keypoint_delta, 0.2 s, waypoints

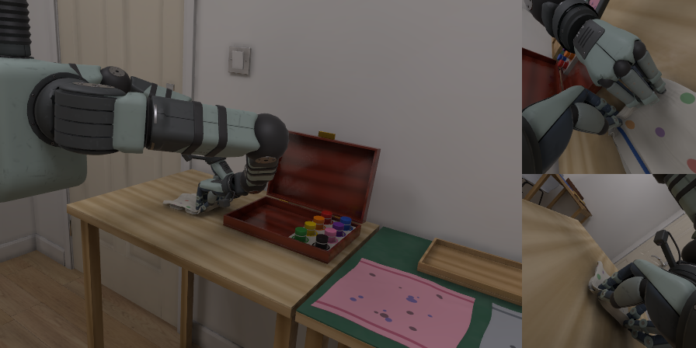R -135 447 1080, -35 90 24, -75 -43 51, 0, tips 12 32 104, 18 43 106, 3 42 106, -10 38 102. L -84 448 1138, -15 99 8, -86 -17 48, 0, tips 13 -30 105, 18 -41 105, 3 -39 105, -10 -38 102. Base. Camera 470, 2 30 95, 100 -8 0

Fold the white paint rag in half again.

R499500501t508541472i497474485m502486492r500500500 L498500501t506456471i496525484m502512493r500500500 B500500500
